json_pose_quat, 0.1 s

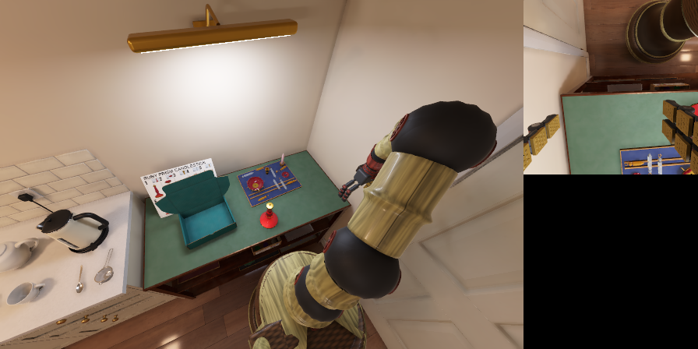R 301 -432 354, 0 0 -100, 0 100 0, 132. Base. Camera 45 157 1077, 58 -24 -78, -38 -93 0
{"arm": {"position": [0.301, -0.432, 0.354], "rotation": [0.001, 0.000, -1.000, 0.000], "gripper": 0.132}, "base": [0.000, 0.000, 0.000]}

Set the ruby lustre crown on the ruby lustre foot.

{"arm": {"position": [0.301, -0.432, 0.355]}}
